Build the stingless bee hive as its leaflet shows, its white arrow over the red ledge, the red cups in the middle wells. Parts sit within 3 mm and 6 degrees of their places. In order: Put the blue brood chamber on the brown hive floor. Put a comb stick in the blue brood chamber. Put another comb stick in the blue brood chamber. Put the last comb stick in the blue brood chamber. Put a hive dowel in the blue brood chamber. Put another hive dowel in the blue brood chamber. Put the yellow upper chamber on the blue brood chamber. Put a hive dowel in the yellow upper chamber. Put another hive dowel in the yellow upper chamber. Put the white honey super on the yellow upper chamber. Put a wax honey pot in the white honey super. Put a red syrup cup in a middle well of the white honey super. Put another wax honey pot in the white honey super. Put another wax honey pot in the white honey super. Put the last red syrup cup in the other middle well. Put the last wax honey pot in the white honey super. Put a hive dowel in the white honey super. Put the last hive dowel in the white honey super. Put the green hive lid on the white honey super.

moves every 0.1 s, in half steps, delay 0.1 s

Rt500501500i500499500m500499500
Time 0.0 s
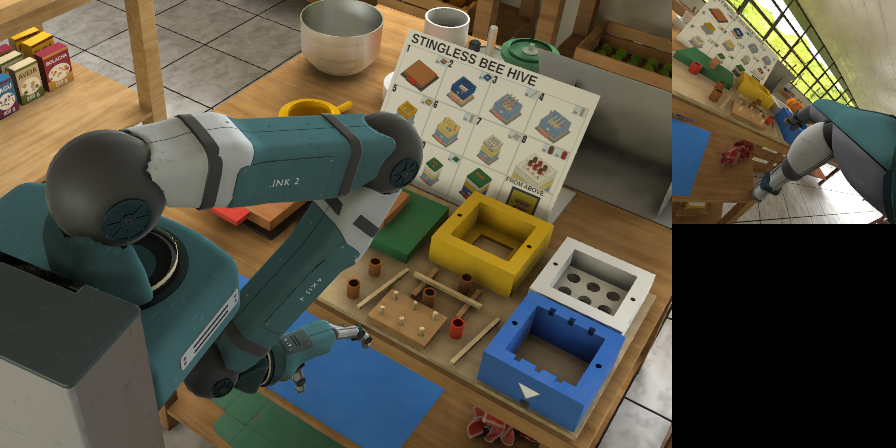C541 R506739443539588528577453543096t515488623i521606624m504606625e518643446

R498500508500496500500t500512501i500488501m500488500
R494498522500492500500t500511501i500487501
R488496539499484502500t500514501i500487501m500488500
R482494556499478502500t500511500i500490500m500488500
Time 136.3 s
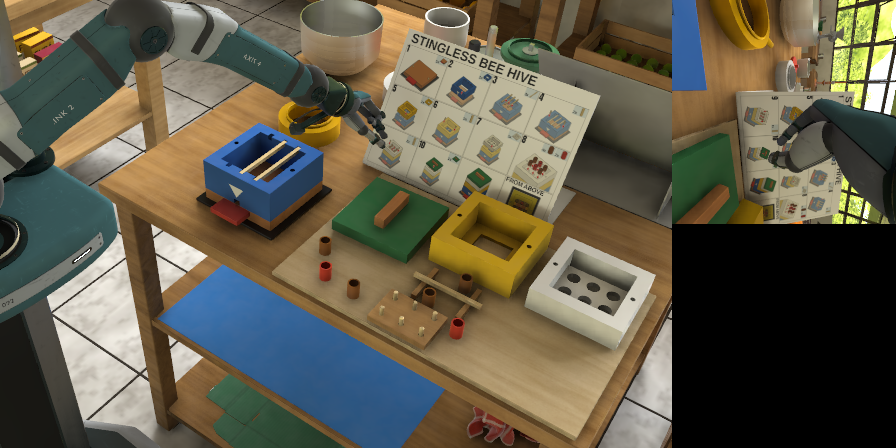C541 R530729578565575486522500598005t515532625i516562625m506543574e434639512

hold
hold
hold
hold
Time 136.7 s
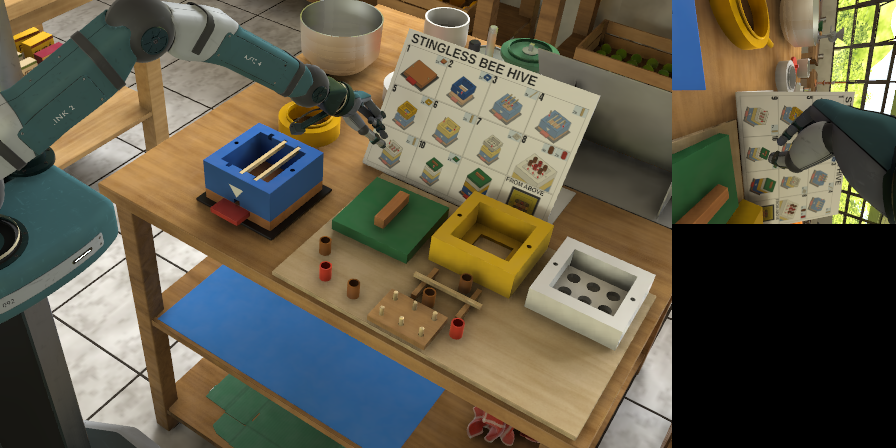C541 R530729578565575486522500598005t515532625i516562625m506543574e433639513

hold
hold
hold
R504502487500502500500 B500500500
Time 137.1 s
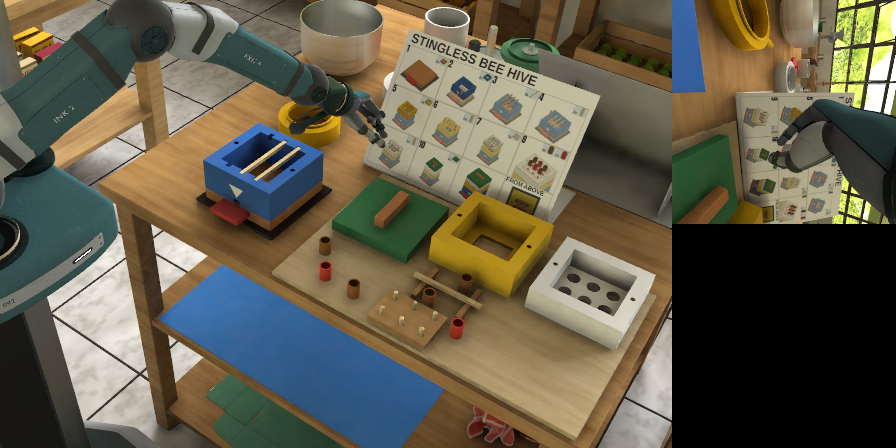C541 R530729578565575486521500598005t515532625i516562625m506543574e433639513

R509504469500504500500
R516506448500508500500
R522510431500510500500
R528512414500514500500
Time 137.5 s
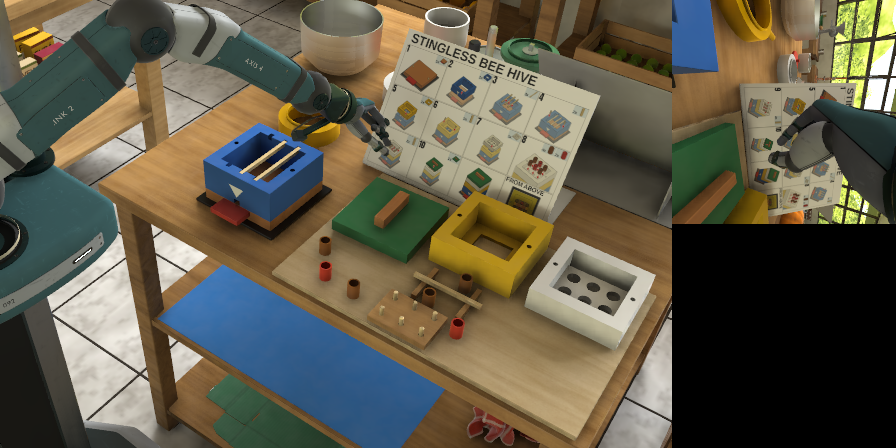C541 R533730569564575483526500596005t515532625i516562625m506543574e435637509

R532514402500514500500
R533516396500516500500
R534516394498516499500
R534516392498516499500
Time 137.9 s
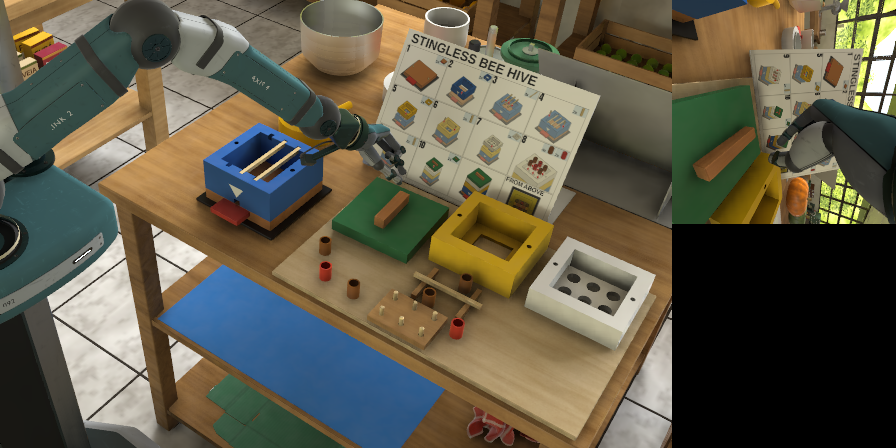C541 R539734548562575476537500593005t515532625i516562625m506543574e438636502

R536514393498516499500
R534514392500518500500
R534516392501518498500
R534520394499516497500
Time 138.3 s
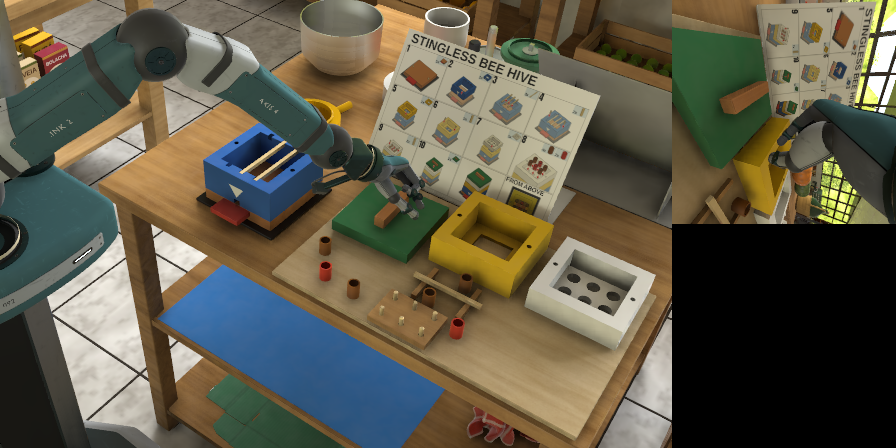C541 R546737527559574469548499588005t515532625i516562625m506543574e442637494

R533528400498516499500
R529534412500514500500
R524536427500512500500
R516540448500508500500
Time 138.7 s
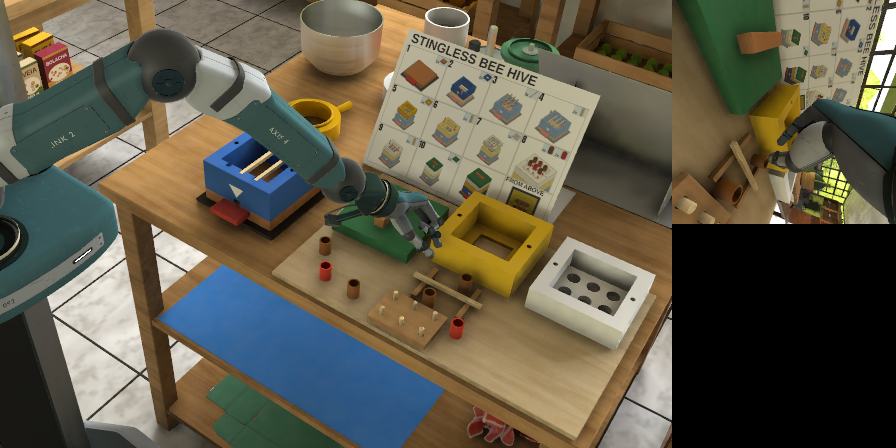C541 R552743509556574462556500583005t515532625i516562625m506543574e447641487

R509542467
R505536480498502499500
R503526490
R500514496
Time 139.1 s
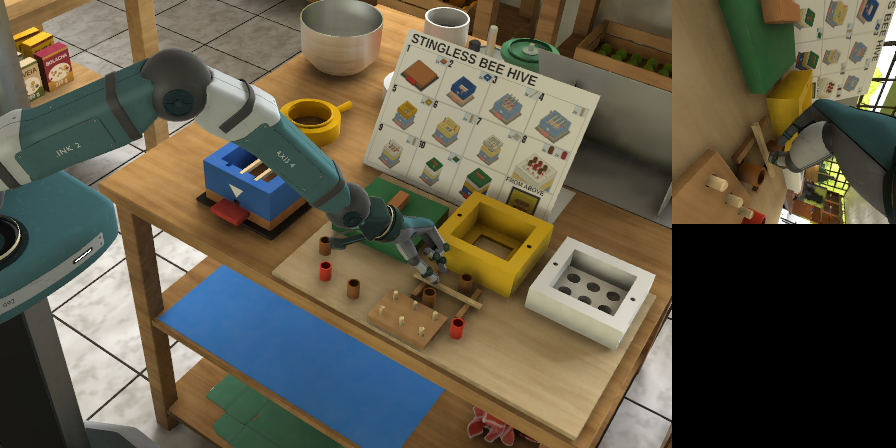C541 R554750504555574461558500581005t515532625i516562625m506543574e450646486

hold
hold
hold
R499510502502500501500
R499520502
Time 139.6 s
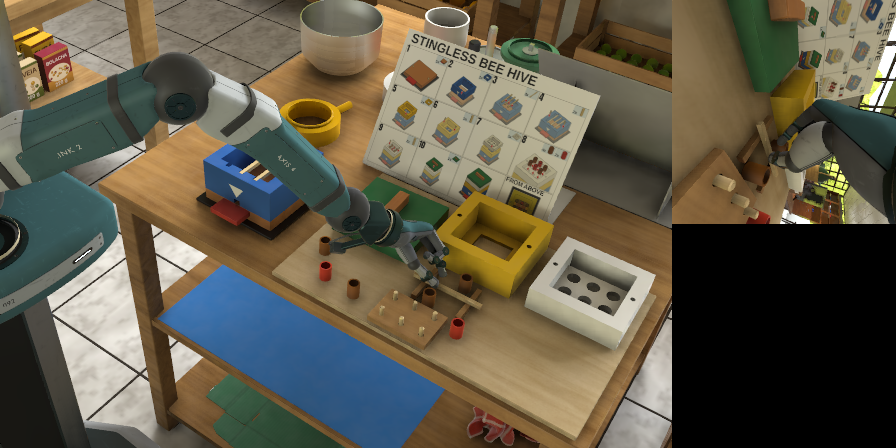C541 R554752504555574461558500581005t515532625i516562625m506543574e450647486

R499522502
R502518501
hold
R500504500
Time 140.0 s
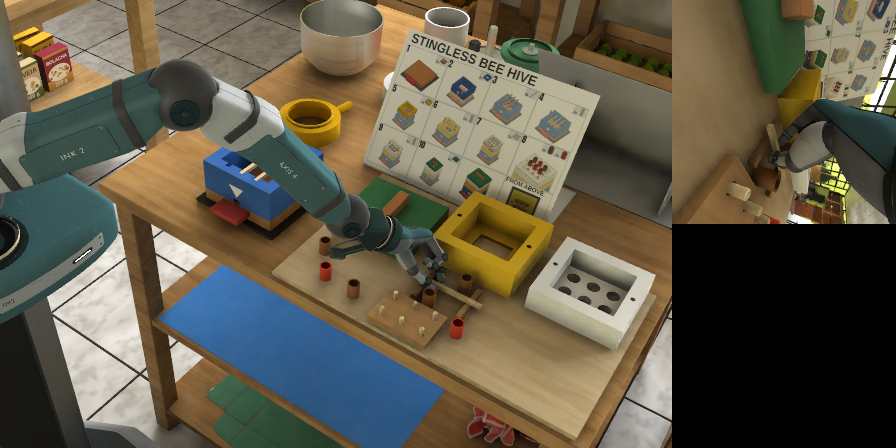C541 R554756504554574461558500581005t515532625i516562625m506543574e451650486

hold
Rt500507500i500497501
hold
Rt500507499i500496500
Rt500507500i501494500
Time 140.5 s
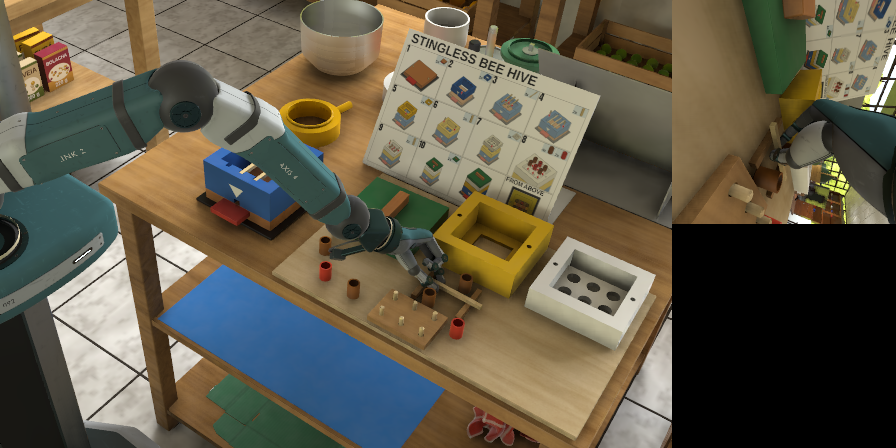C541 R554756504555574461558500581000t515538625i516559626m506543574e451650486

Rt500502499i500497499
Rt501505498i501493498m500500499
Rt501509496i501490496m500500497
Rt501512496i502489496
